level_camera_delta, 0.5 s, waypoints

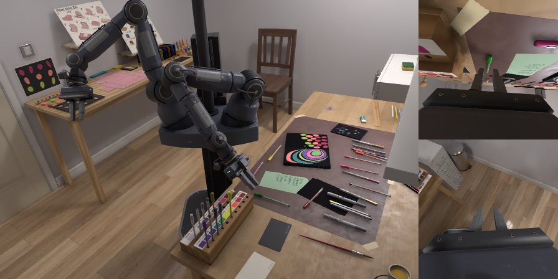R -567 474 1042, -3 80 -60, -100 0 5, 24. L 100 767 907, 59 71 -39, 56 0 83, 20. Base. Camera 820, -5 51 86, 100 10 0

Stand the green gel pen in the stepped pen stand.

R501500500 L510534496501499501496 B500500500
